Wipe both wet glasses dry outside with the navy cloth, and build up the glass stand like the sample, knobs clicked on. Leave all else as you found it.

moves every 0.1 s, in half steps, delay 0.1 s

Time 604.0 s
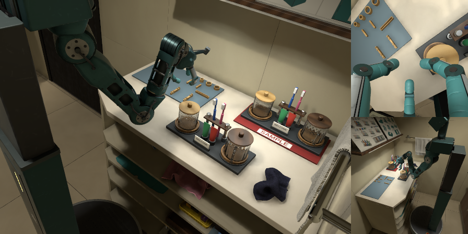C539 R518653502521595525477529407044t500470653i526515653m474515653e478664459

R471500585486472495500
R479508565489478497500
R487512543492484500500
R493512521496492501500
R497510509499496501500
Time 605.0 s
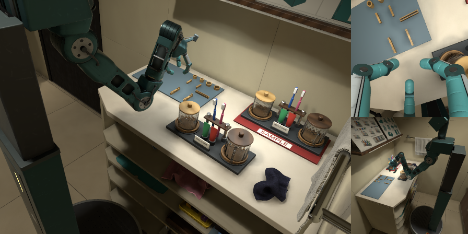C539 R513656517518597519495520402044t500470653i526515653m474515653e476661469

hold
hold
hold
hold
hold
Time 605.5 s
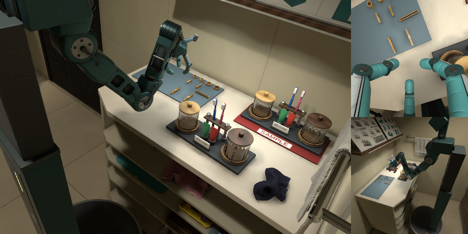C539 R513656517518596519495520402044t500470653i526515653m474515653e476661469

done
